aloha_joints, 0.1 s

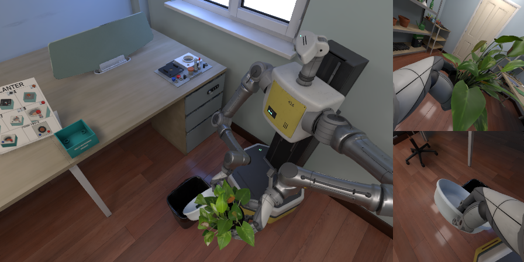R joints 28 13 -70 107 4 -86 139, 485 108 534, 7 65 -75, 68 -58 -44, 0, tips 17 41 133, 25 56 136, 7 54 133, -11 53 131. L joints 100 94 -98 133 -152 62 -10, 619 336 932, 78 -45 -43, -50 -87 0, 71, tips 12 -9 134, 25 -99 137, 7 -92 135, -11 -47 60. Torso joints 507. Base. Camera 847 528 1681, -29 -59 -75, -90 44 1
[1.743, 1.644, -1.704, 2.318, -2.647, 1.075, -0.183, 0.69, 0.012, -0.009, 0.134, 0.025, -0.099, 0.137, 0.007, -0.092, 0.135, -0.011, -0.047, 0.060, 0.483, 0.229, -1.213, 1.869, 0.074, -1.505, 2.419, 0.00, 0.017, 0.041, 0.133, 0.025, 0.056, 0.136, 0.007, 0.054, 0.133, -0.011, 0.053, 0.131, 0.507, 0.000, 0.000, 0.000]

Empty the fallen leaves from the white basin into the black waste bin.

[1.744, 1.645, -1.703, 2.319, -2.646, 1.075, -0.184, 0.54, 0.006, -0.025, 0.132, 0.025, -0.100, 0.137, 0.008, -0.079, 0.133, -0.011, -0.047, 0.060, 0.482, 0.234, -1.213, 1.871, 0.071, -1.504, 2.417, 0.00, 0.018, 0.077, 0.114, 0.019, 0.030, 0.122, 0.006, 0.046, 0.129, -0.011, 0.044, 0.127, 0.508, 0.000, 0.000, 0.000]
